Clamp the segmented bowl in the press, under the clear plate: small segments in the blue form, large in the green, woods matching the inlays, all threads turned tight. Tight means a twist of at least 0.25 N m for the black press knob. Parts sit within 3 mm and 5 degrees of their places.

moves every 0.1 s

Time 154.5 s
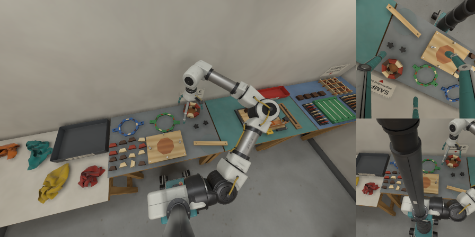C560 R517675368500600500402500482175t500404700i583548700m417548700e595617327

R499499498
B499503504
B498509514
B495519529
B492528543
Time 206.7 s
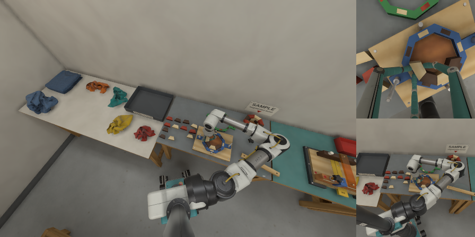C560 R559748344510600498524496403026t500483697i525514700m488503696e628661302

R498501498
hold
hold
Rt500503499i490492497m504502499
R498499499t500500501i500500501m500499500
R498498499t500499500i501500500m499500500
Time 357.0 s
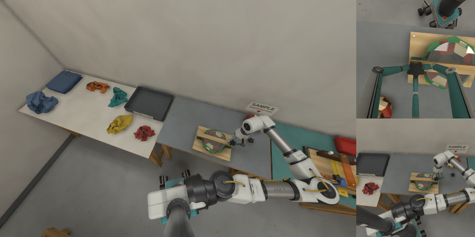C560 R604728330500600500434500575031t500479698i519511698m480511698e640649249

R500499500500526500500t499517495i473491490m529485488
R500499500500513500500
hold
Rt499516495m527485488
hold
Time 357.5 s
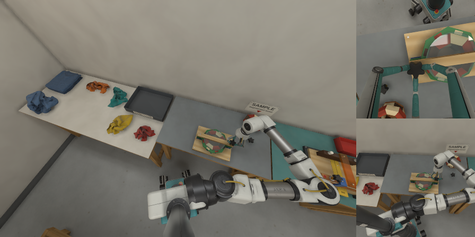C560 R604728330500600500447500585031t500479698i519511698m480511698e640649249

hold
R498499499501499500500t500508498i486495496m515492495
R498499498501498500500t500501500i500500501m500500501
R497499497t500499500i501500500m499501500
R497499496500498499500t500498500i502501500m499501500
R497499497500497499500t500498500
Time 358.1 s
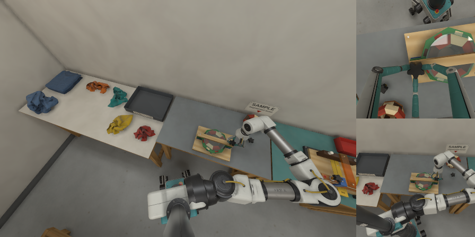C560 R604728329500600501446499584035t500478698i519513699m477512699e640649248

R497499497499494500500t500497500i503501500m499501500
R497499497499484500500t500489500i510504500m493505500
R498499497500471500500t500486501i514505501m490506501
R498499498500455500500i513504501e500501498
R499499499500442500500t500497501i504501501m498501501
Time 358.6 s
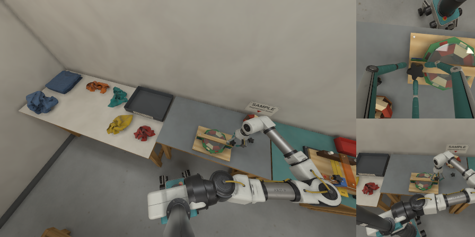C560 R603728329500600500423500564061t500464699i532518699m468518700e640648248

R499499499500434500500i499500500m501500500
R499499500500431500500i497499500m502499500e500503499
R499498499500430500500
R499498499500430500500
R499498499500430500500
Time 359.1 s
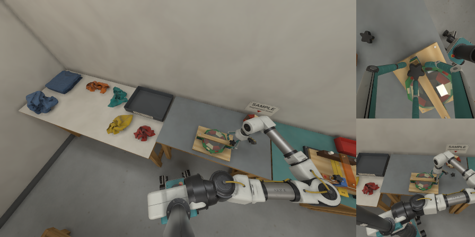C560 R603728329500600500402500480059t500464700i531518700m469518700e640649248

R499499499500430500500e500500499
R499499499501430499500
R499499499501430500500e500504497
R499499499500430500500
R499499499500430500500
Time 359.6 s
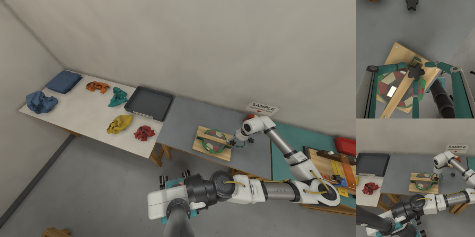C560 R603728329500600500477500403058t500464700i531518700m469518700e640650248

R499499499500430500500
R499498499500431500500e500501498
R498498499500431500500
R498499499501430500500
R499499499501430500500e499500498
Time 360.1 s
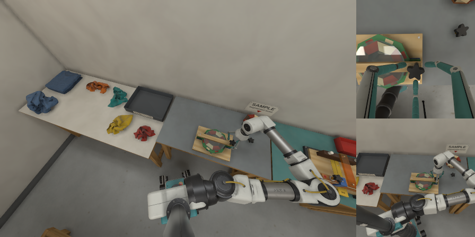C560 R603728329500600500564500423058t500464700i531518700m469518700e640649248

R499499499500430500500
R499498499500430500500e500503499
R499499500500430500500
R499499500500430500500
R499499499500430500500e500500499
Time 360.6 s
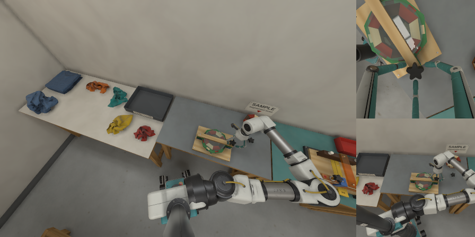C560 R603728329500600500596500526058t500464700i531518700m469518700e640649248

R499498499500430500500
R499499499500430500500e501502496
R499499499500430500500
R499499499500432500500
R498498499500443500500e500501499
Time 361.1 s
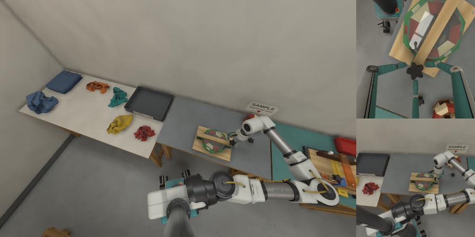C560 R603729329500600500527500596058t500464700i531518700m469518700e640650248

R498498499500457500500
R499498499501474500500
hold
hold
hold
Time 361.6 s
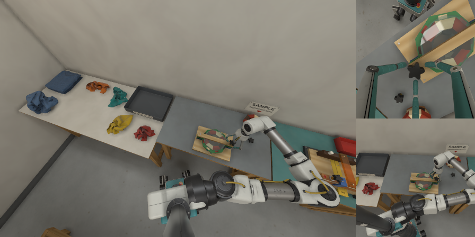C560 R604728329500600500488499599058t500464700i531518700m469518700e640650247

hold
R499499498500502500500t500503500i497499500m503498500
R499499497500504500500t500509500i493496500m508496500
R499499496500508500500t500512500i489494500m511494500
R498499495500514500500t500512500i489494500m510494500
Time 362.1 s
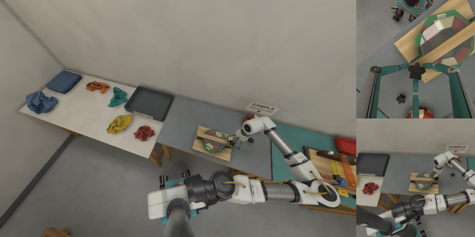C560 R604728328500600500493500600040t500473700i524514700m478513700e640650247

R497499496500526500500t500503499i496498499m504498499
R497499498500539500500t500505498i492496497m506496497e500502498
R497499500500553500500t500508496i488494495m511492495
R497498501500564500500i488495496
R497498501500570500500t500510498i486495497m513490496e500500502
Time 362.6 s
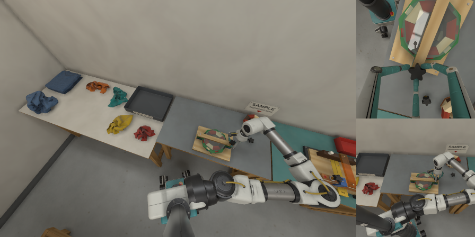C560 R603729328500600500558500581035t500476698i521511699m481513699e640650247

R497498502500573500500i486496497
R497498502500574500500i486497497m512489496
R498498502500574500500e500501503
R499498502500574500500
R500498502500573500500t500508498i491500498m511491496
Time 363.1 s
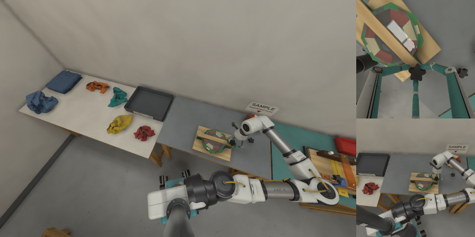C560 R602728329500600500600500497033t500477699i519510699m480512699e640650248

R500498502500573500500t500506498i493502498m508492497e500499501
R500499501500574500500m509491497
R501499501500574500500m510491496e500503500
R502498500500574500500t500506499
R502498500500574500500
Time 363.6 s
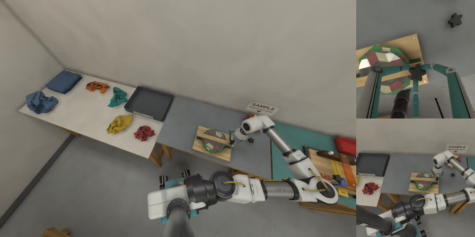C560 R603729330500600500544500410034t500477699i519511699m479512699e640650249

R502498499500574500500
R501498499500573500500m511490497e500499496
R501498498500573500500
R501498498500574499500
R501499497500574499500t500507498i491500498m512489495e500501496
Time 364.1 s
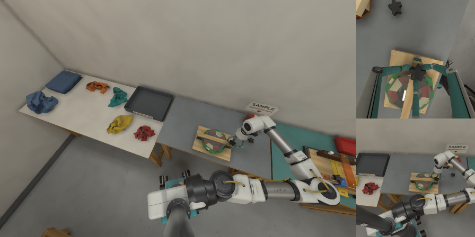C560 R604729330500600500433500426034t500477699i519512699m479512700e640649248

R500499497500574500500t500508498i490499498m513488495
R500499497500574500500t500509497i488499497m514487494
R499499497500574500500m512488495
R498499497500573500500e500500495
R498498497500573500500
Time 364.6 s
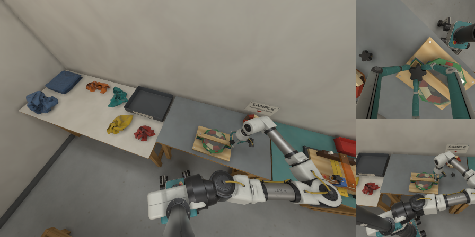C560 R605729328500600500403500525033t500477698i519512699m480512699e640649247

R498498498500571500500
R498499498500561500500
R498499499500546500500e500501497
R499498500501528500500
R499498500t499508498i490499497
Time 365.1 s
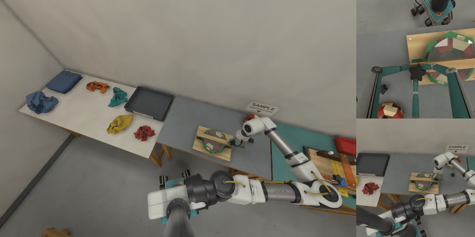C560 R604729327500600500445500583033t500477698i519512699m480512699e640648246

hold
hold
hold
R499498502t500506499i493500499m509491497
R498498503500499499500t500502500i498500500m503497499
R498499504500497499500t500499500i501500500m499500500
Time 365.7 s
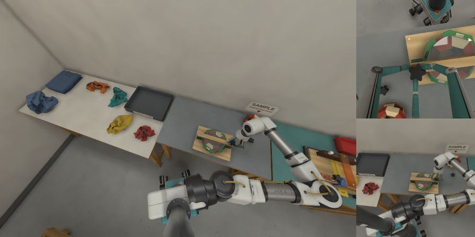C560 R604729328500600500446500584034t500476699i519512699m479512699e640649247

R498499504500494500500i501501500m499501500
R498499503500483500500t500499499i501502500m498502500
R498499502500471500500t500499499i501503500m497503500
R497498501500454500500t500496500i505505500m494505500
R497498501500442500500t500491500i510507500m492507500e501502498
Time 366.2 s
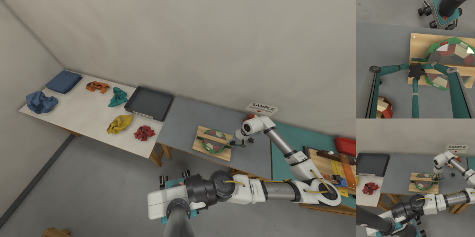C560 R604729329500600500424500565043t500472699i523514699m475514699e640648248

R498498500500434500500t500491501i508504500m492507500
R499499499500431500500t500495500m496503500
R499499499500430500500m499500500e500501498
R499499499500430500500t500501500m501498500
R499499499501430500500
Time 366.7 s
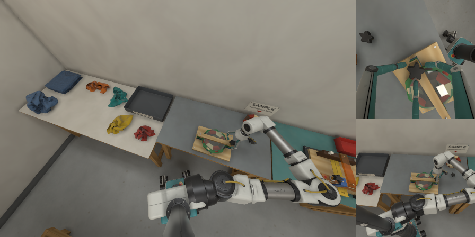C560 R603728329500600500404500470059t500464699i530518699m468518699e640649248

R499498499501430500500m501499500e500501496
R499499499500430500500
R499499499500430499500
R499499499500430499500e500501499
R499498499500430500500
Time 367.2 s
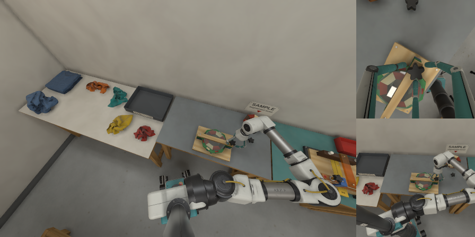C560 R603729329500600500477500403058t500465699i530518699m469518699e640649248

R499498499500431500500
R499498499500431500500e500503499
R499499499500430500500
R498499499500430500500
R499499499500430500500
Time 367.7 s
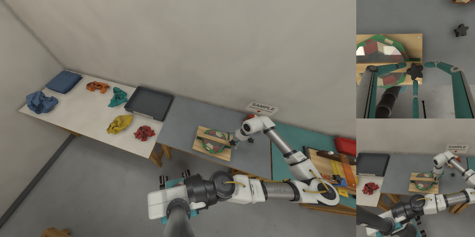C560 R603729329500600500564500423058t500465699i530518699m469518699e640650248

R499499499500430500500e500500497
R499499499500430500500
R499499499500430500500
R499498499500430500500e500502498
R499498499500430500500
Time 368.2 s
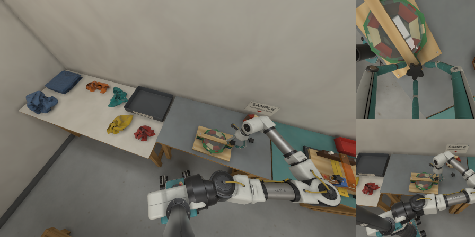C560 R604728328500600500597500526058t500465699i530518699m469518699e640649248

R498498499500431500500
R499499499500431500500e500502498
R499499500500430500500
R499499499500432500500
R499498499500443500500
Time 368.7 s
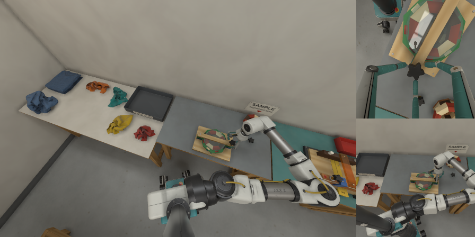C560 R604728329500600500528500596058t500465699i530518699m469518699e640650248

R498498499500457500500
R498499499500474500500
Re500503499
hold
hold
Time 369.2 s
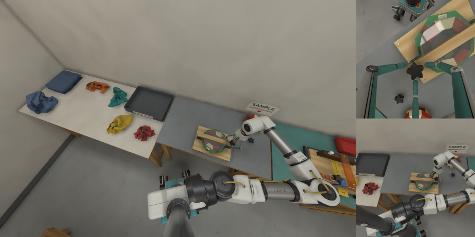C560 R603728329500600500488500599058t500465699i530518699m469518699e640650248

hold
hold
R498498500500502500500t500505500i496498500m505498500
R497498501500504500500t500510500i491495500m510495500
R496499501500508500500t500511500i491494500m510494500
R496499501500514500500t500510500i491495500m509495500
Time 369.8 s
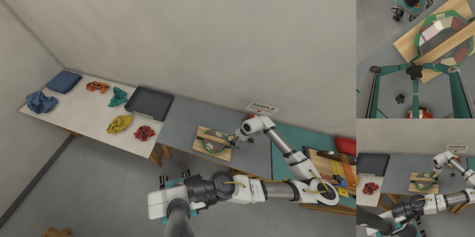C560 R603728329500600500492500600041t500474699i523514699m477514699e640650248

R497499501500526500500t500502499i497498499m504497498
R499499501500538500500t500505498i493496498m508494497
R500499501500553500500t500508497i490493496m510492496e500501500
R501499501500563500500m508494498
R501498500500570500500t500511498i489492497m508493498
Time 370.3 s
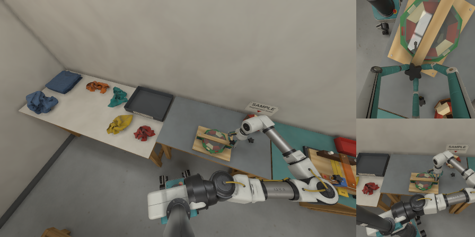C560 R603729330500600500541500591033t500476698i520512698m482512698e640650249

R501498500500573500500e500500498
R502498499500574500500i490492497
R502499499500574500500i491491496
R502499498500573500500e499500497
R501499498500573500500
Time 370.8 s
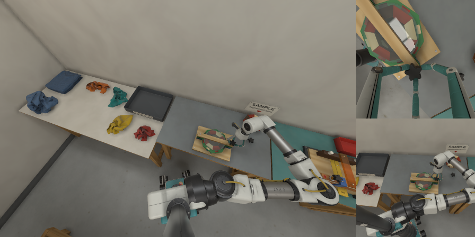C560 R604729330500600500600500497033t500477699i519512698m481511699e640650249

R501499498500573499500t500510497i492490497m508493497
R500499497500574499500e500499495
R500499497500574499500
R500499497501574500500e499501495
R499499497501574500500i492489496m507492497
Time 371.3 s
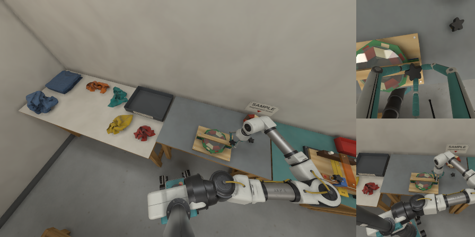C560 R605729328500600500544500410033t500477699i520512699m482511698e640649247

R499499497500573500500
R498499497500573500500e500501496
R498499498500574500500
R497499498500574500500
R497499499500574500500
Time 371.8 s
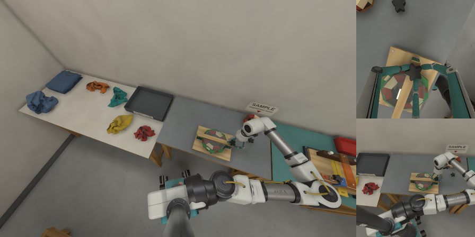C560 R604729328500600500441500419033t500477699i520512698m482511698e640649246

R497499500500573500500e500500500
R497499500500573500500i492488497m506492498
R497499500500574500500
R497499501500574500500e500500502
R498499501499574500500
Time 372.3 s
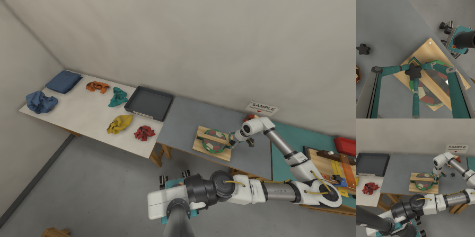C560 R603729328500600501401500514033t500476699i521511699m482511699e640648247

R498499501499571500500m504492498
R498499501500560500500e500502502
R499499500500546500500
R499499499500528500500
hold
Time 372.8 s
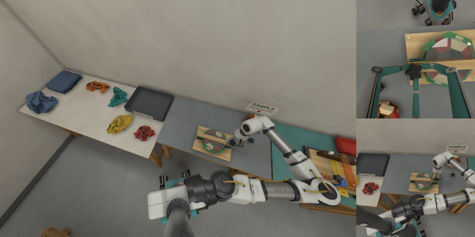C560 R602729329500600500440500580033t500476699i521511699m482511699e640649248

Rm503492498
hold
hold
R500499498t500508498i493492497m502494499
R502499498500498500500t500503499i498497499m501498499
R503499498500497500500t500499500i501500500m499500500
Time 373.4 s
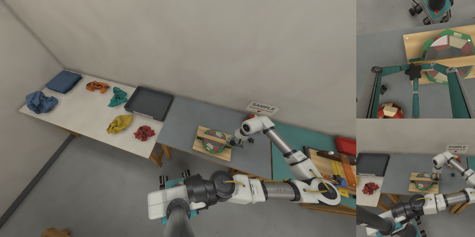C560 R602729329500600500446500584033t500476699i521511699m482512699e640649248

R504499499500494500500t500498500i501500500m499500500
R503499499500484499500t500497500i501500500m498500500
R502499499500471499500t500497500i502499500m497500500
R501499499500455499500t500494500i505500500m491503500
R500499499500441500500t500490501i508502500m487505501e500502499
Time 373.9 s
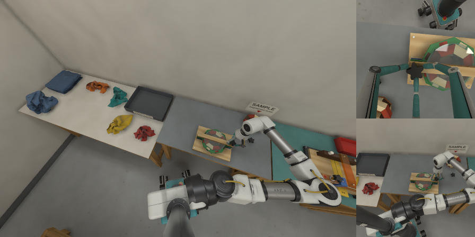C560 R604729329500600500423500564043t500471699i525516699m479514699e640648248

R500499499500433500500t500490501i508502500
R499499499500431500500t500496501i504503500m495502501
R499499499500430500500i500501500e500501499
R498498499500430500500t500502500
R499498500501430500500
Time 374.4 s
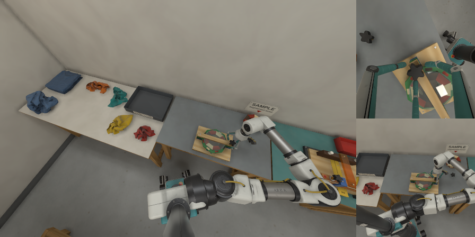C560 R604729329500600500405500470059t500464700i531518699m469518700e640649248

R499499499501430500500e499502499
R499499499500430500500
R498499499500430499500
R499498499500430500500e500501499
R499498499500430500500
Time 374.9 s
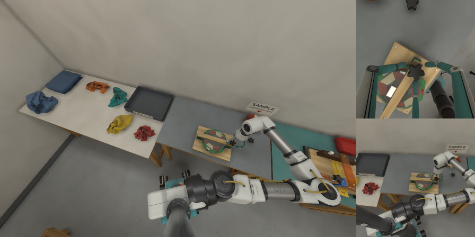C560 R603729328500600500478500403059t500464700i531518699m469518700e640649248

R499498499500430500500
R499499499500430500500e500500498
R498499499500430500500
R499499499500430500500e500502498
R499499499501430500500
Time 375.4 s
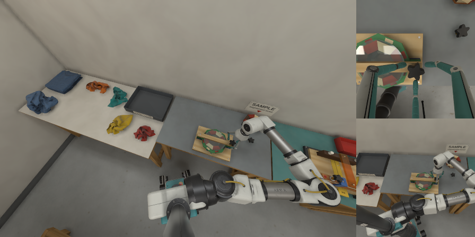C560 R603729328500600500573500431059t500464700i531518699m469518700e640649248

R499499499501430500500
R499499499500430500500e500501498
R498498499500429500500
R499498500500429500500
R499498499500430500500e500501498
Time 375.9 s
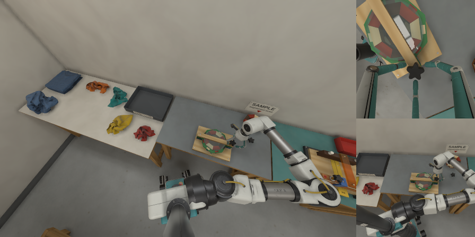C560 R603729328500600500596500528059t500464700i531518699m469518700e640649247

R499499499500430500500
R499499499500430500500e500503499
R499499499500430500500
R499499499500432500500
R499499499500443499500
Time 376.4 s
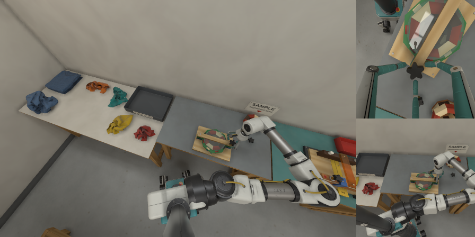C560 R603729329500600500525500597059t500464700i531518699m469518700e640649247

R499499499500456499500e500503500
R498498500500474500500
hold
R499499499500496500500
R499499499
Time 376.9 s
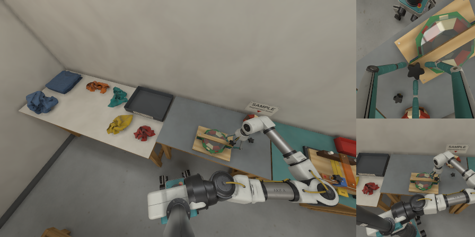C560 R603729329500600500485500599059t500464700i531518699m469518700e640651248

hold
hold
R499499498500502500500t500506500i495498500m505497500
R499499496500504500500t500512500i491495500m510494500
R499499495500509500500t500513500i490494500m511494500
R499499495500514500500t500501500i499499500m502499500
